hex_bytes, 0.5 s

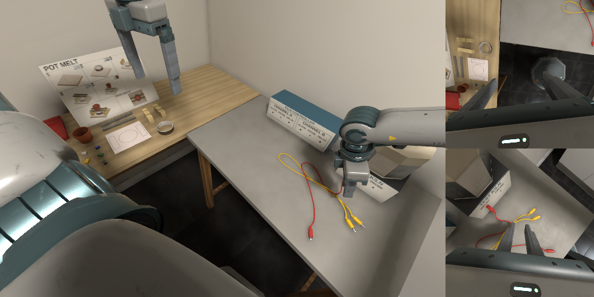R 397 518 277, 33 94 -11, -33 0 -94, 27. L -171 238 438, 0 100 0, 82 0 -57, 128. Camera 1482, 0 76 65, 100 0 0

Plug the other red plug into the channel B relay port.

75D9817E267B80BC40C90800800800800800800000
